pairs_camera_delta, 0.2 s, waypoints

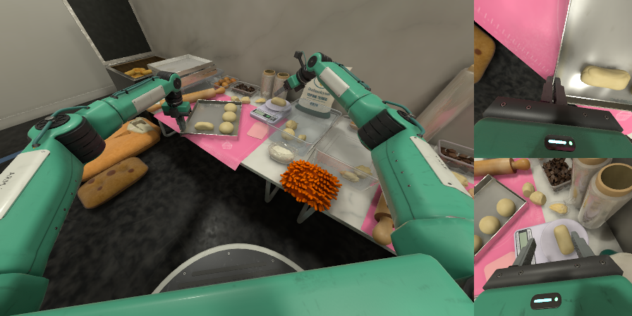R 228 -340 806, -46 13 88, 74 -48 46, 73. L -262 -149 760, 1 69 72, 100 6 -7, 4. Camera 473, 0 -69 -72

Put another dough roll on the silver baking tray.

R: position x=+19 y=-7 z=+4 rotation rx=+0.4 ry=+1.0 rz=+1.8 | L: position x=+0 y=+0 z=+0 rotation rx=+0.3 ry=-0.5 rz=-0.2 grip=-4
